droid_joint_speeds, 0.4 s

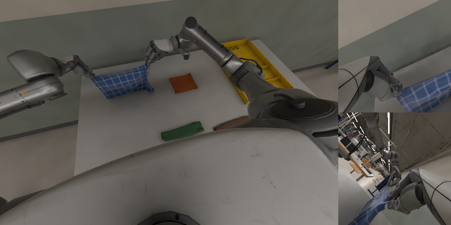R joints 42 42 -29 91 126 -61 -79, 636 -73 1031, 12 70 -71, -22 71 67, 0, tips 17 41 136, 27 55 136, 8 52 136, -11 47 60. L joints 52 71 -65 127 33 -58 86, 634 226 1033, 12 -21 -97, -99 -1 -12, 0, tips 17 -42 136, 27 -52 135, 8 -52 136, -11 -47 60. Torso joints 784. Base. Camera 115 -19 1461, 41 -14 -90, -31 -95 0

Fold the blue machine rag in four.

[-0.16, 0.06, -0.06, 0.18, 0.01, 0.06, -0.11, 1.00, 0.000, 0.000, 0.000, 0.000, 0.000, 0.000, 0.000, 0.000, 0.000, 0.000, 0.000, 0.000, -0.24, 0.02, -0.02, 0.16, -0.33, -0.03, 0.14, 1.00, 0.000, 0.000, 0.000, 0.000, 0.000, 0.000, 0.000, 0.000, 0.000, 0.000, 0.000, 0.000, 0.001, 0.000, 0.000, 0.000]
